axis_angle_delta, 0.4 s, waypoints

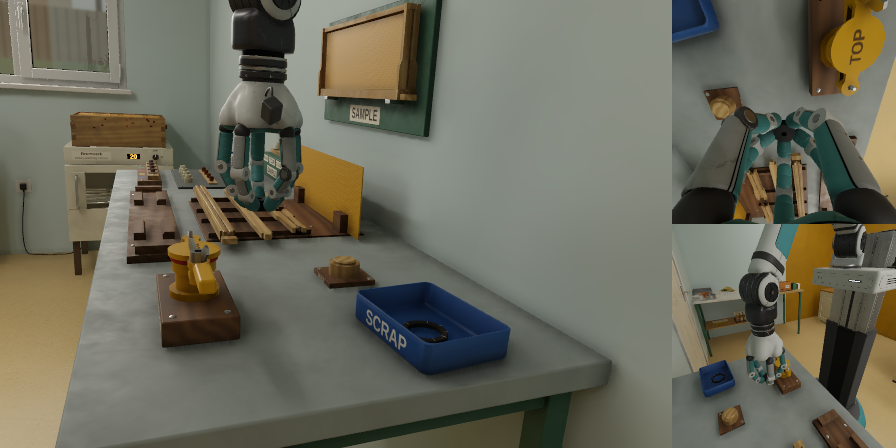R 591 171 123, 0 0 -100, -39 92 0, 21, tips 0 -19 146, 17 -6 146, 11 15 146, -11 15 146, -17 -6 146. Base. Camera 371 -467 257, 45 86 -24, 89 -45 6

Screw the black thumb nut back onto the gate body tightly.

position: -6.7 -2.2 2.0; rotation: -0.01 0.00 1.00 43.8; gripper: 0.6; thumb: 0.0 1.0 -0.5; index: -1.3 0.4 -0.7; middle: -0.8 -1.2 -0.7; ring: 0.8 -1.2 -0.8; little: 1.3 0.4 -0.7
base: -0.1 -0.1 0.0
